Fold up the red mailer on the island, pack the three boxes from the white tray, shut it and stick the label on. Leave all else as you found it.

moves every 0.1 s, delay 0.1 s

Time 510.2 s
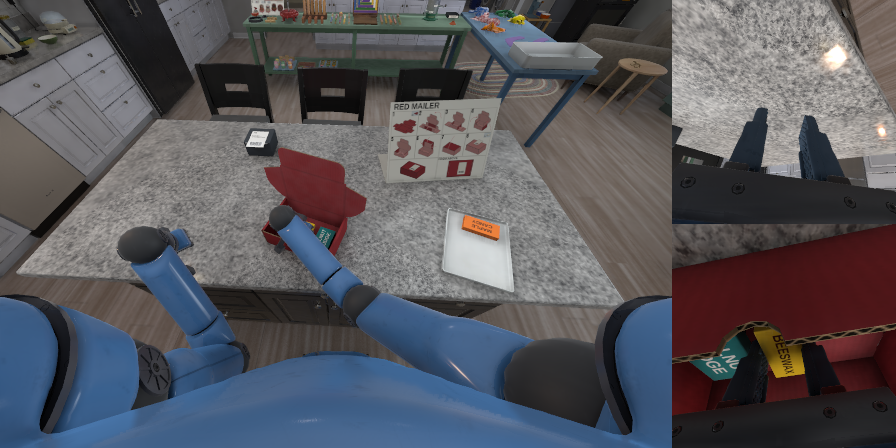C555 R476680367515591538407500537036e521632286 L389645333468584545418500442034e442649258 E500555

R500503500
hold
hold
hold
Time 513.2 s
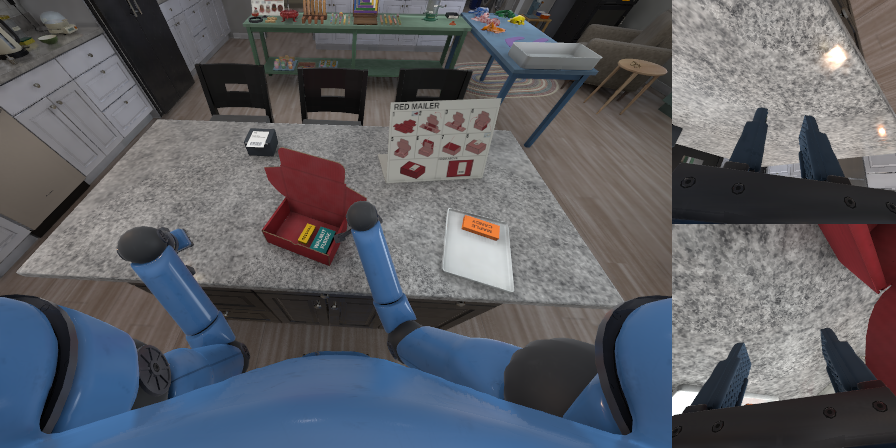C555 R542659356526590535448482584073e551647270 L389645333468584545418500442034e442649258 E500555

R564502505499517501500
R564502505499517501500
R563502506500517501500
R563502506500517501500
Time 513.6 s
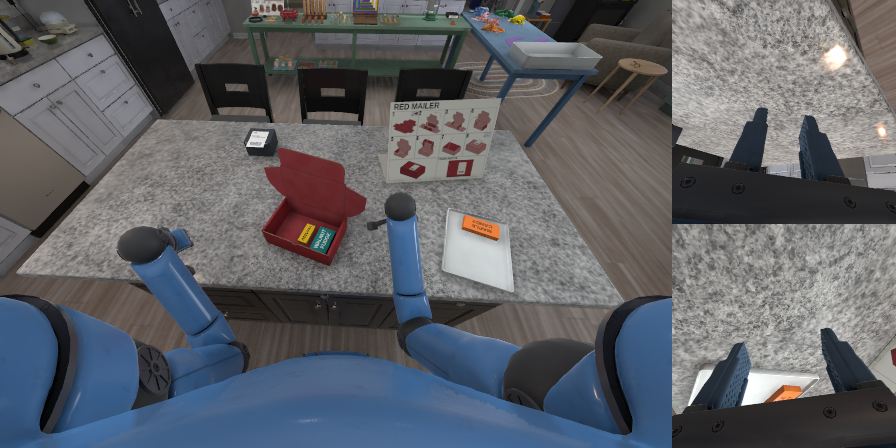C555 R566660357531591527469483593073e556647273 L389645333468584545418500442034e442649258 E500555

R564502506498517501500
R564502507497517501500
R562503511496517502500
R560502515495517503500
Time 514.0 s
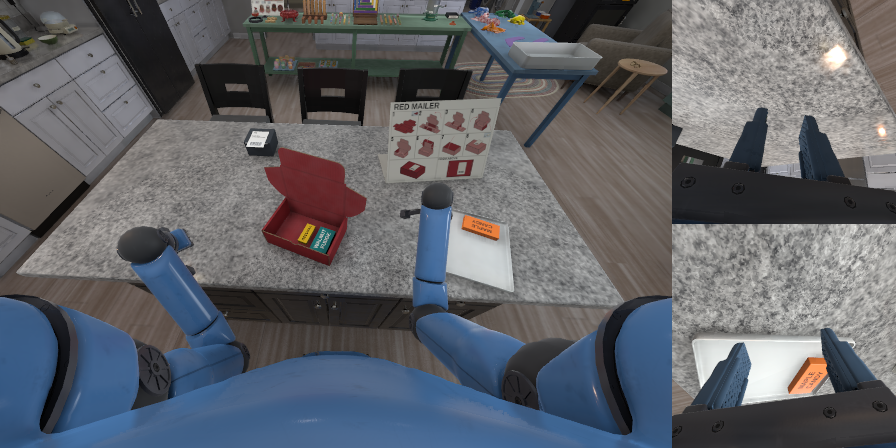C555 R597661361534593515497485599073e566642283 L389645333468584545418500442034e442649258 E500555

R559502519494516504500
R557502522493515504500
R554501524494515504500
R552500523496514503500
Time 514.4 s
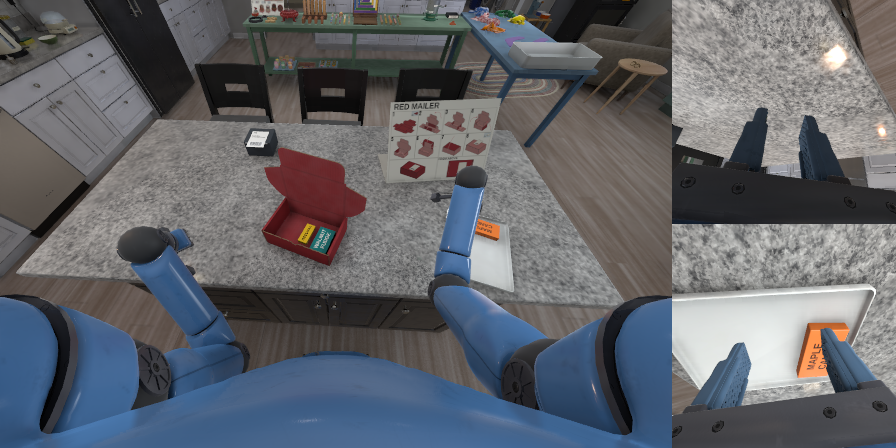C555 R620662368531595499519494598073e577633297 L389645333468584545418500442034e442649258 E500555

R547500521498513502500
R541500519499511501500
R528500513500507501500
R512499506501503500500
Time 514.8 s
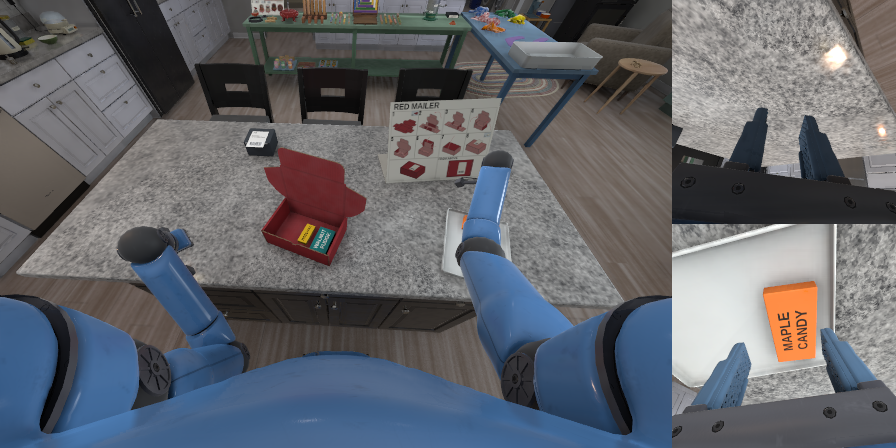C555 R640663377526596489539501592073e590613311 L389645333468584545418500442034e441649258 E500555

hold
hold
hold
hold
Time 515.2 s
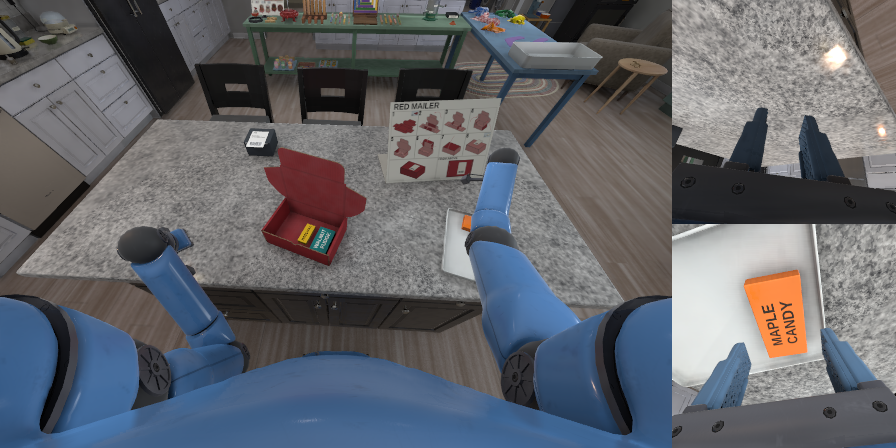C555 R643663378525596489541500591073e593609313 L389645333468584545418500442034e442649258 E500555

hold
hold
R501515497500501500500
R503529494
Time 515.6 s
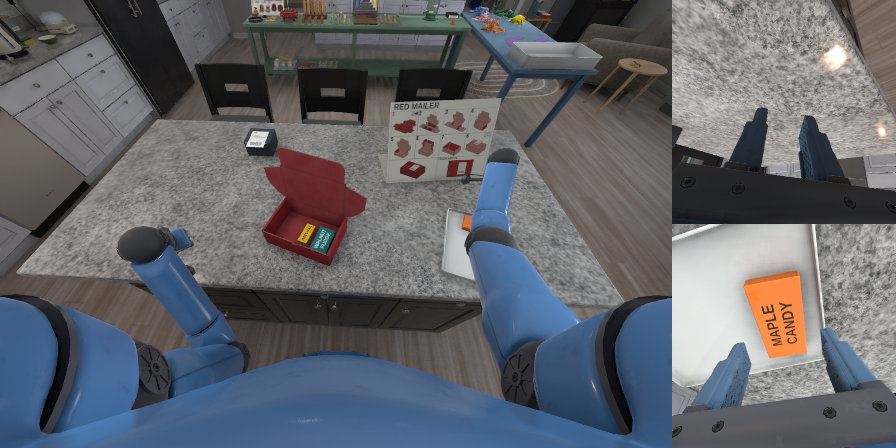C555 R643664378525596489541500591073e593610313 L389645333468584545418500442034e441649258 E500555

R505532493
R505529495
R505526496
R505522497500501500500
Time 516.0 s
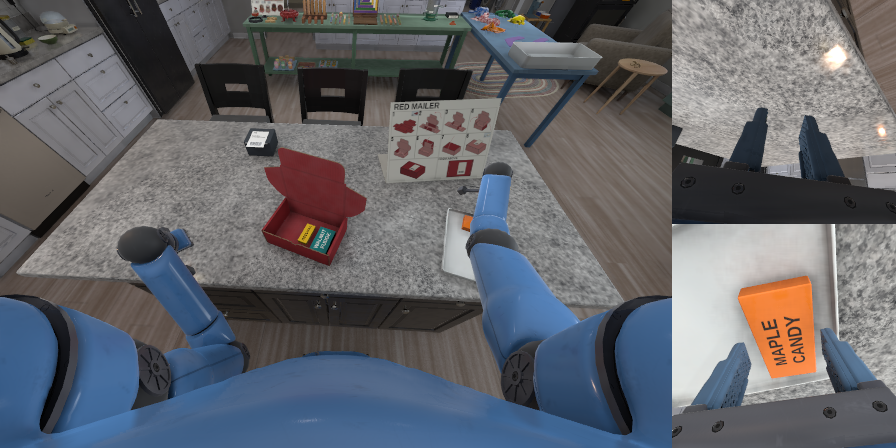C555 R645676376525596488542500591073e594610312 L389645333468584545418500442034e442649258 E500555

R503513498
hold
hold
R500499499500500500497
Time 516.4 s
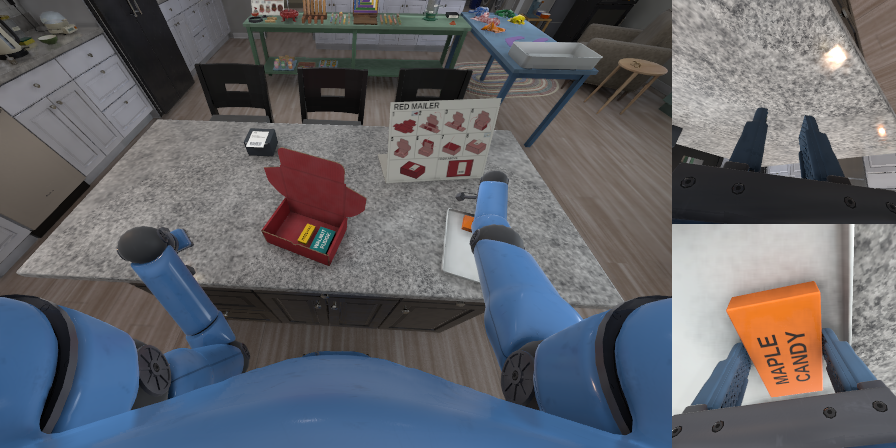C555 R647682375525596488543500590073e595608313 L389645333468584545418500442034e442649258 E500555

hold
hold
hold
R500500500
R500500500500500500497
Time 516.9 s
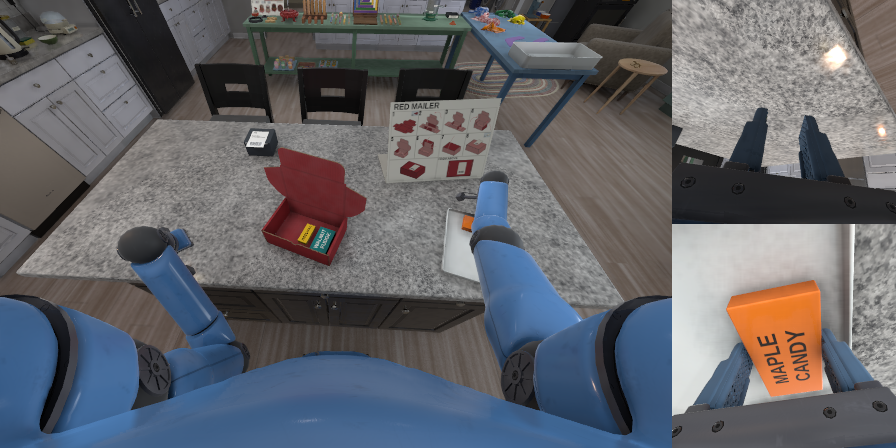C555 R647682375525596488543500590070e595608313 L389645333468584545418500442034e441649258 E500555

hold
R500499500500500500497
hold
R500500500500500500497
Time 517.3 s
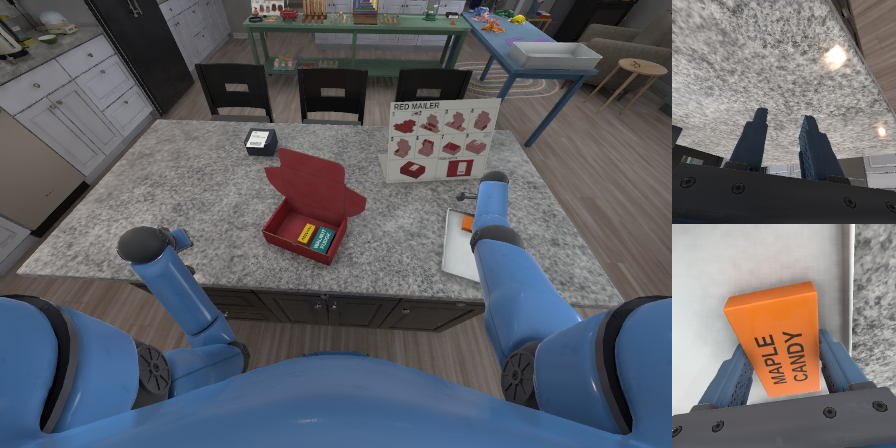C555 R647682375525596488543500590065e595608313 L389645333468584545418500442034e442649258 E500555

hold
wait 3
R500482500
R498466499500499500500
R492465495501498500500
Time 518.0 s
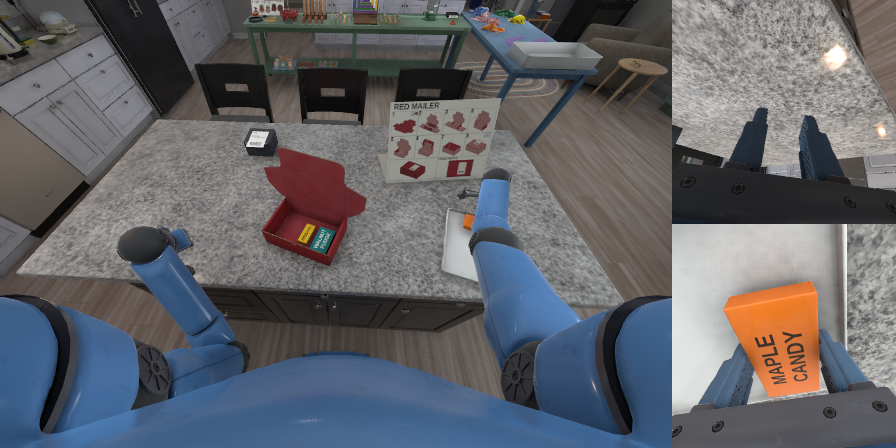C555 R646677375525596488543500590064e595609312 L389645333468584545418500442034e441649258 E500555

R483474488500496500500
R472485481500493499500
R464493476501491499500
R457496471503489498500
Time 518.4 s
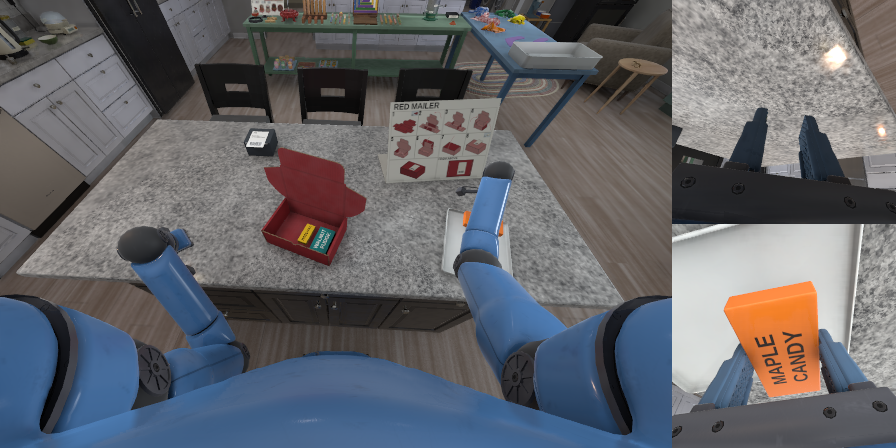C555 R635668368527596493533498594064e585626301 L389645333468584545418500442034e441649258 E500555

R453496469504488497500
R450497467505488496500
R448496466507487496500
R445496468507486496500
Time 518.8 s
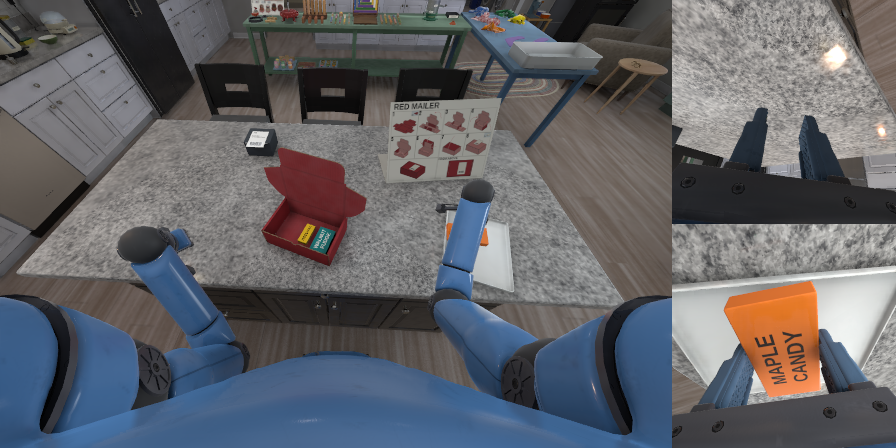C555 R617666355532595505517489598064e574639286 L389645333468584545418500442034e441649258 E500555

R442496473506486497500
R438496481504485498500
R435496490503484499500
R434496497503484499500
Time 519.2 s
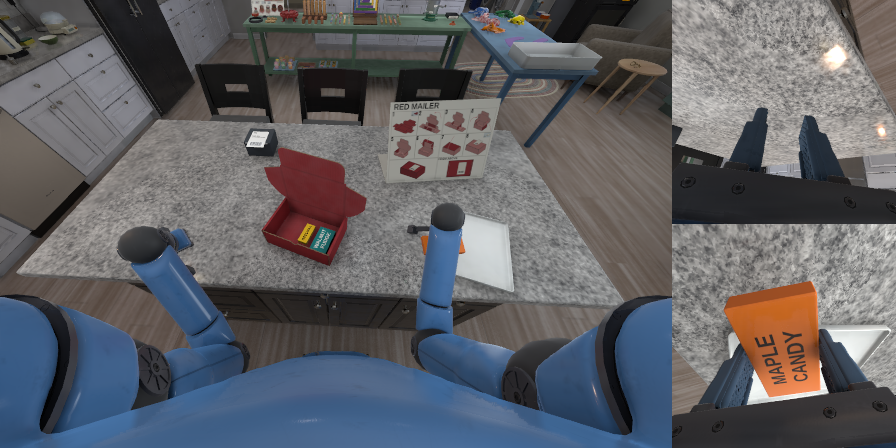C555 R591664345533592520494481598064e562648266 L389644333468584545418500442034e442649259 E500555

R433496500504483500500
R433495500504483501500
R432495499503483501500
R432495499503483501500
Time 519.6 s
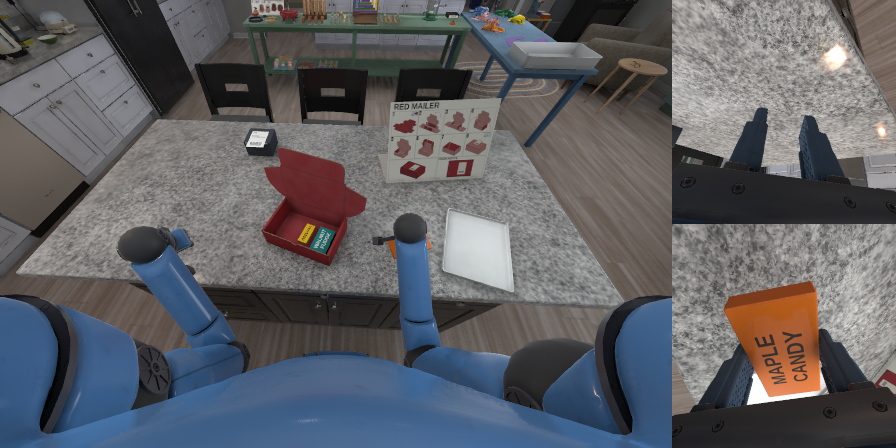C555 R562662344527591533470475592064e557650258 L389645333468584545418500442034e442649258 E500555

R431496499503483502500
R431496499502483502500
R431495499501483501500
R431495500499483500500
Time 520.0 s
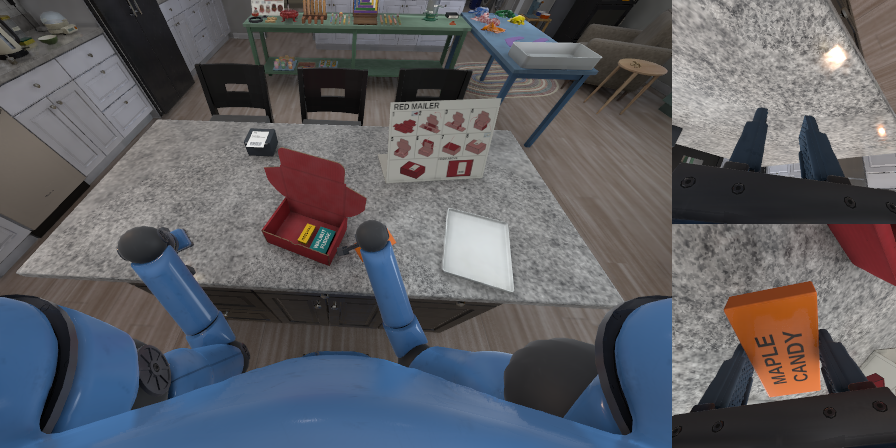C555 R532660343516590541448472581064e553650258 L389645333468584545418500442034e442649258 E500555

R431496501496483499500
R433496508495483498500
R436496518494484497500
R439496526493485495500
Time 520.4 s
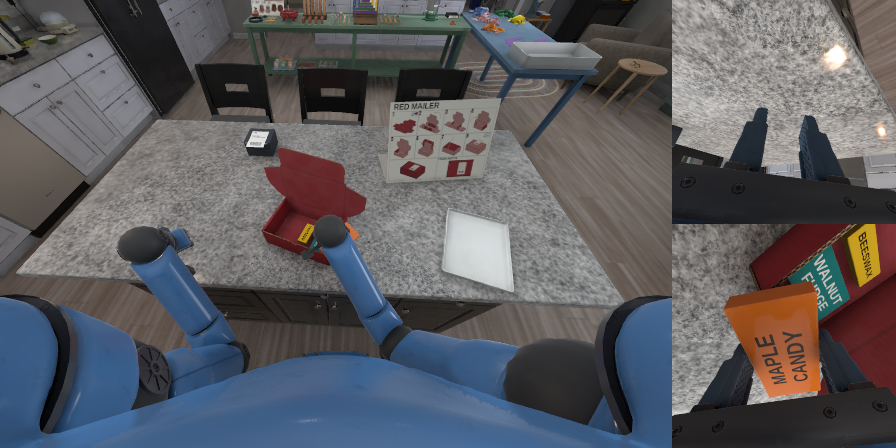C555 R503658346508592539429478567064e542647267 L389644333468584545418500442034e442649258 E500555

R441495532493485494500
R442495534493485494500
R443495533493485495500
R446495531494486495500
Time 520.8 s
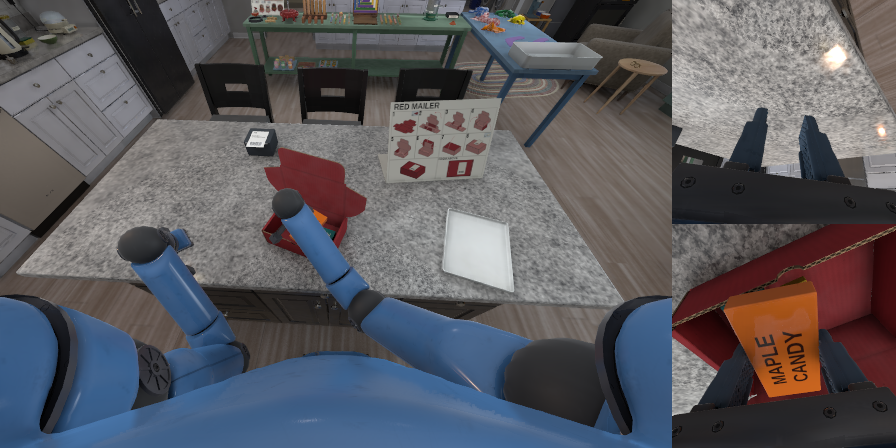C555 R475657361510595529413494549064e519630288 L389645333468584545418500442034e442649258 E500555

R452495528495487496500
R467496519496491498500
R486497508
hold
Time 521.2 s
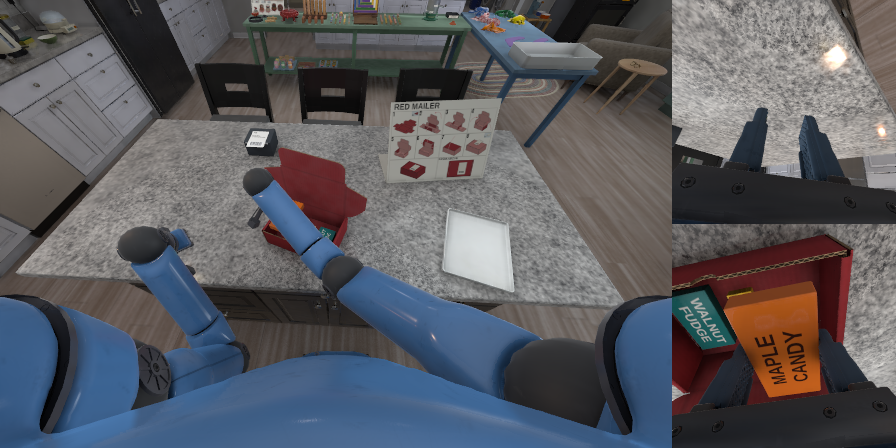C555 R461655369511596525407501538064e510616297 L389645333468584545418500442034e442649258 E500555

R500499499501499500500
hold
R500500500
R500510502
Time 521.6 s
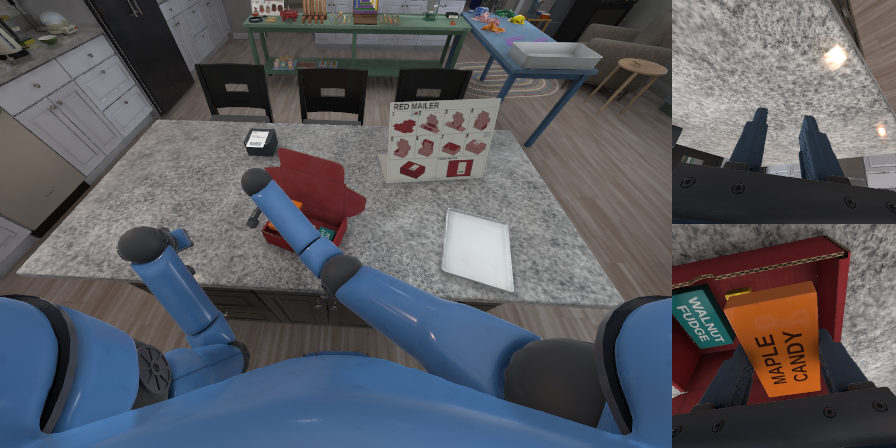C555 R460655369510596526407500537064e508615297 L389644333468584545418500442034e441649258 E500555

R501525504
R502535504
R501537505
R500533505
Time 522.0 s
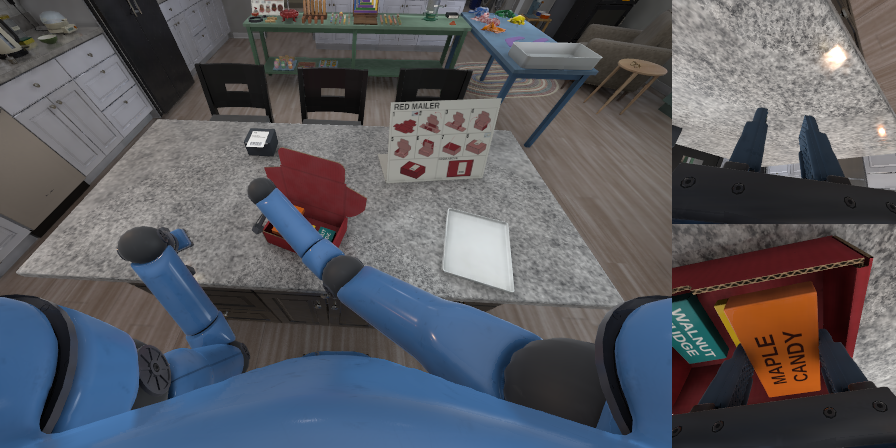C555 R461667371511596525407501537064e510616297 L389645333468584545418500442034e442649258 E500555

R499528504
R499524504
R499520504500500501505
R499513502
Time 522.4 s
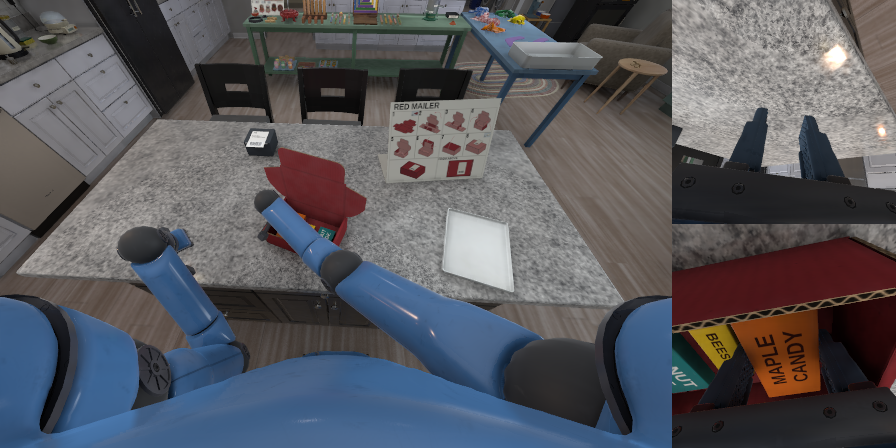C555 R461680373511596525407500537064e508613299 L389645333468584545418500442034e442649258 E500555

R499505501
R500500500
hold
hold
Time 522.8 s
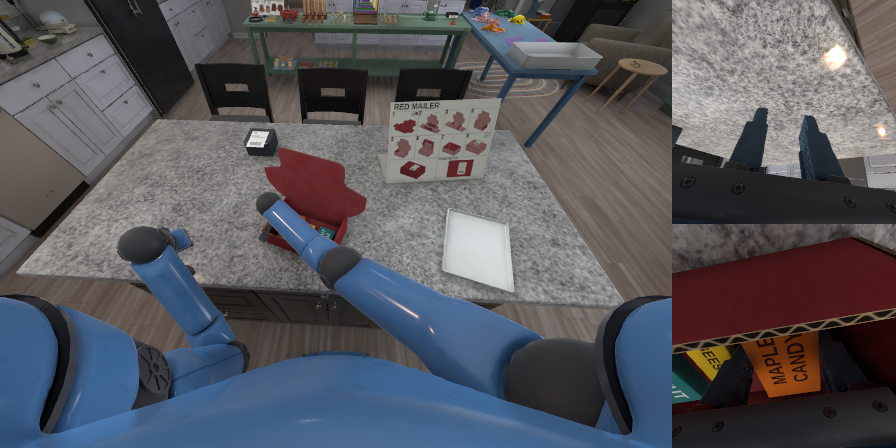C555 R460683373510596525407500537064e508611300 L389645333468584545418500442034e442649258 E500555

hold
hold
hold
hold
R500487498 L510495516501510500500
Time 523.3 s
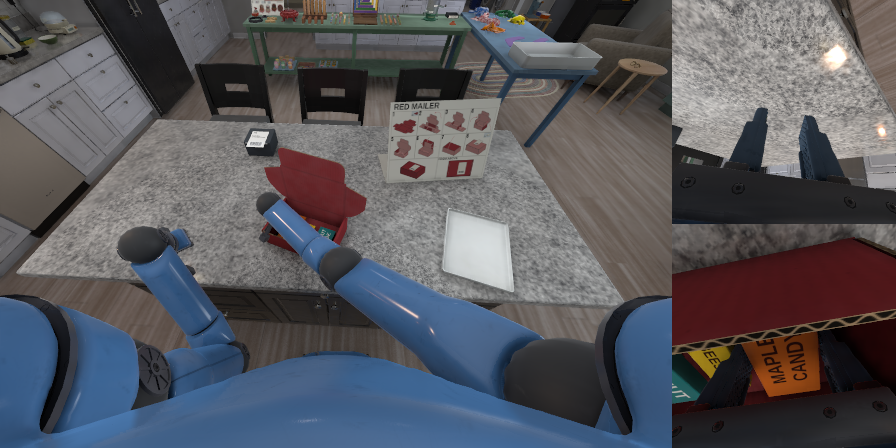C555 R460682373510596525407500537069e508611300 L389645333468584545418500442034e442649258 E500555

R501473496 L519490533503521499500
R501464494 L524487541503526499500
R501461493 L525487543503528499500
R500460493 L526486543504529498500
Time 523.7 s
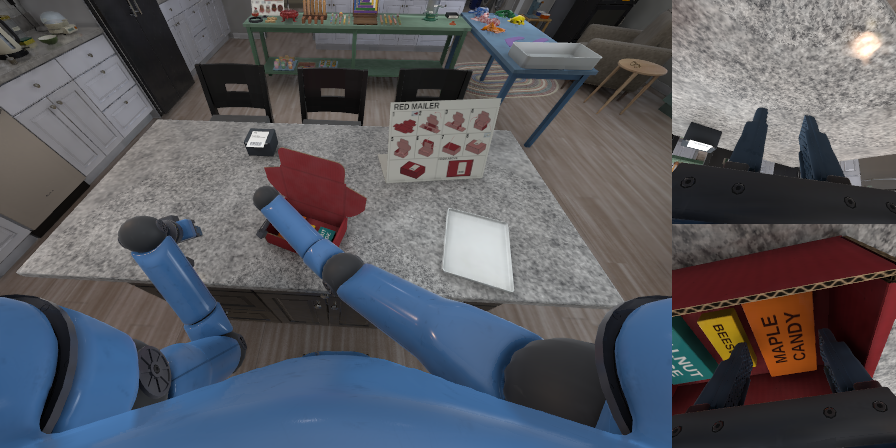C555 R461672372510596526407499537069e509615298 L396641345482582554406502465034e438648265 E500555

R501462493500499499497 L526486542504528498500
R508468490503495501500 L524488538503526499500
R517474485506491503500 L522489534503524499500
R525475481508488504500 L522488532503523499500
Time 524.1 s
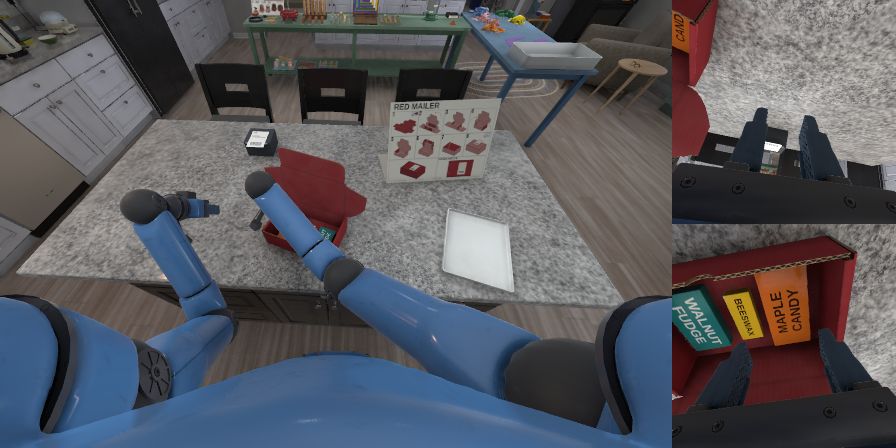C555 R462656368508596528406498534069e511619295 L407636363508580560400505507034e432643277 E500555

R530470478509486505500 L523487532503523499500
R533467477510485505497 L523488533503524499500
R535466479511483504500 L523488536503525498500
R538466484512481503497 L524487538503527498500
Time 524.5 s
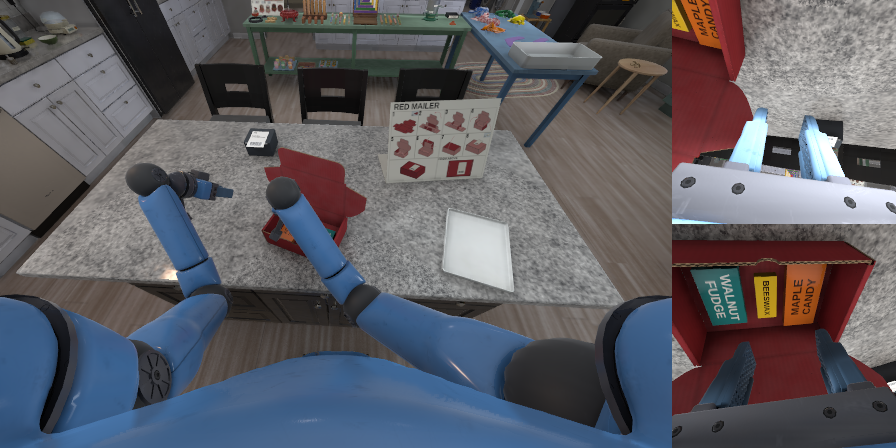C555 R474643359493591541402487513063e522633285 L416631378530577556409505542034e427635290 E500555

R542470495511479501500 L525486539504528499500
R546475508511478500497 L525487539504528499500
R549478517511478500500 L524488538503527499500
R550480521510478499497 L523488536503526499500
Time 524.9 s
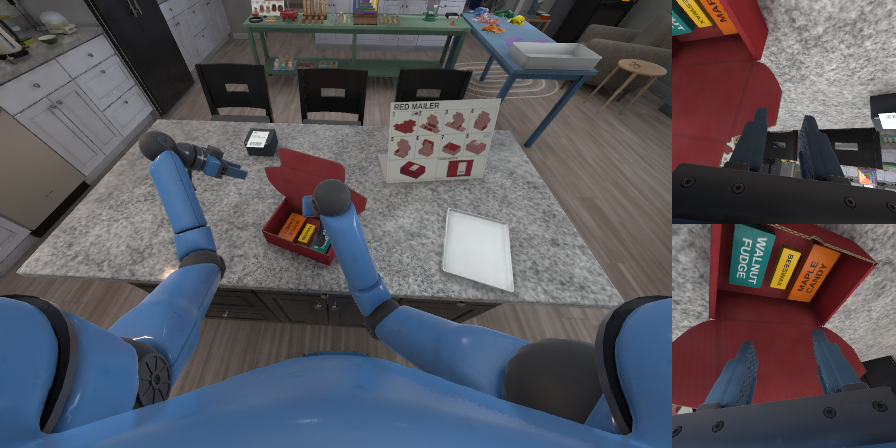C555 R492629356476582551403485479057e536640281 L427625395553574542435504576034e424621307 E500555

R545482519509480498500 L519489530503522499500
R538484517508482498497 L515491524503518499500
R536485515508483499500 L511492519502515499500
R542484518510480499497 L506494511501508500500
